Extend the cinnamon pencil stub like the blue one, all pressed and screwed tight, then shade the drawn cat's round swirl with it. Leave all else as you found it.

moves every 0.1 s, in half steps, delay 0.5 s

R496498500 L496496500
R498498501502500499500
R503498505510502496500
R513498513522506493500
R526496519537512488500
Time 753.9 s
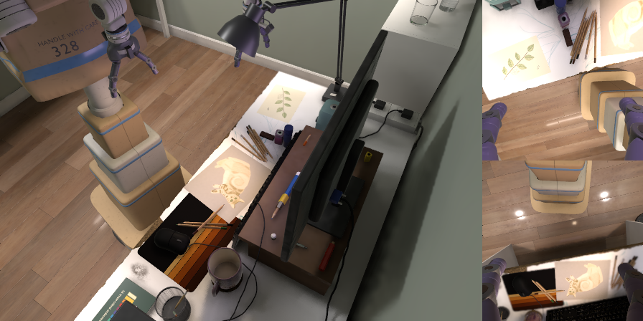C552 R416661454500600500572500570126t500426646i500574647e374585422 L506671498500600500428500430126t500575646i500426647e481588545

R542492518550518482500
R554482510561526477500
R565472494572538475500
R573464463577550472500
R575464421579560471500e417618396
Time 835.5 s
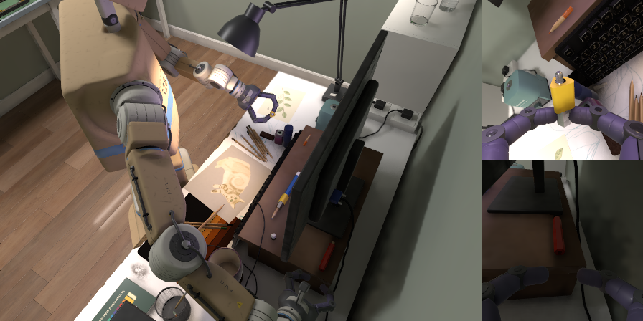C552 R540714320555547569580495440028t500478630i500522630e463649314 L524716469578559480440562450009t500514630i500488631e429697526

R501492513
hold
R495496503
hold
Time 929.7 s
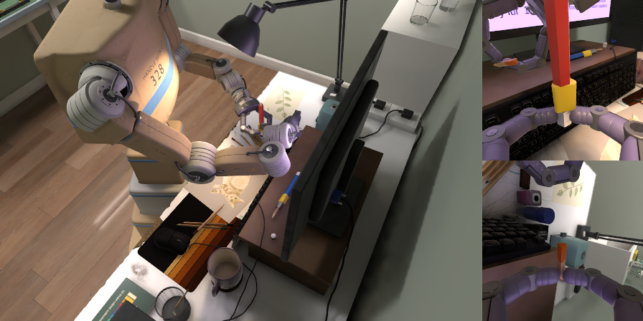C552 R540703441536560571526420554002t500489630i500508631e465678387 L513712444545525414411504454009t500514630i500489631e433696532

R503508479524530544500e509482459 L500494500
R504510481524530544500e510480463 L512478492496508498500
R508510483524530544500e510480467 L528460484492516498500
R512510485526532545500e511480472 L550444478489518502500
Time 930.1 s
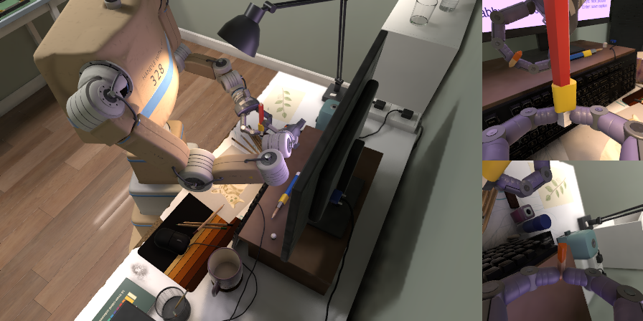C552 R539705437535558573561426530002t500489630i500508631e464678381 L513712444545525414411504454009t500514630i500489631e433696532

R515512486528532544500e509482477 L566436470490516506500
R517514486530530540500e511484491 L578436462492512510500
R518514491532528534500e509488504 L583448459498506511500
R516510495530524528500 L589464457506500506500
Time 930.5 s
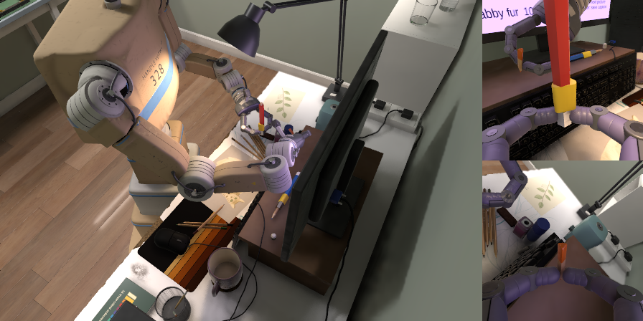C552 R539707432532557576585448503002t500489630i500508631e466675373 L514711443544524413410504456009t500514630i500489631e435696532

R512508500522518519500 L585482458512496500500
R506504501511510510500t500504498i500494497 L567500464514492496500
R499498503504504502500t500503499i500496498 L542512476513492494500
L520510490508492495500
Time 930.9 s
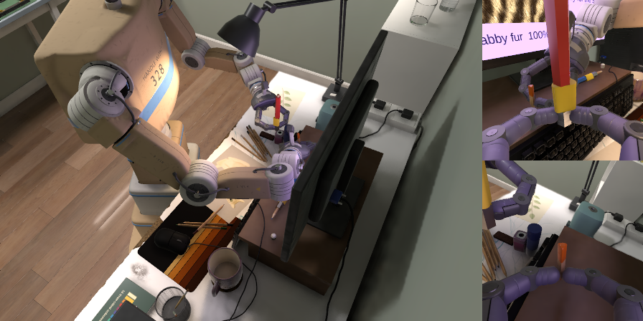C552 R543710429532552579595479476002t500489630i500508631e468672369 L526699437533519407406498466009t500514630i500489631e455689528

L504504500503496498500
hold
L497498502
hold
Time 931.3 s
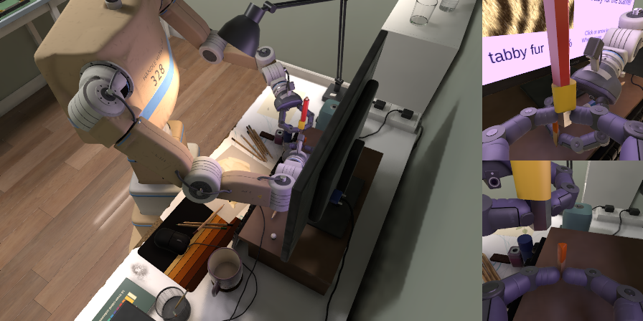C552 R546712429535544583592499461002t500489630i500508631e469671370 L544696428534524409406498465009t500514630i500489631e471677519

hold
hold
R496496505
L495496503
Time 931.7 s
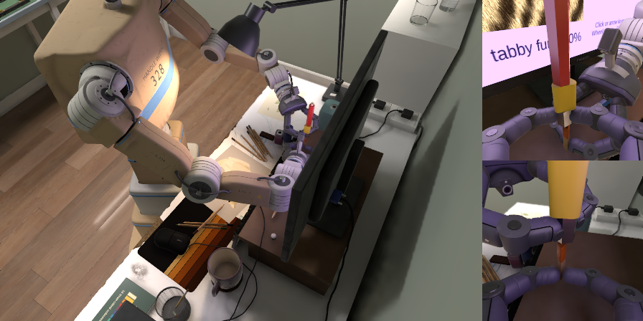C552 R546712429536544583592499461002t500489631i500508631e469671370 L547697427537527411407501462009t500514630i500489631e473675517

hold
L497496502
hold
L497498502
R497498502 L495502503501500497500
R497500502 L496506505
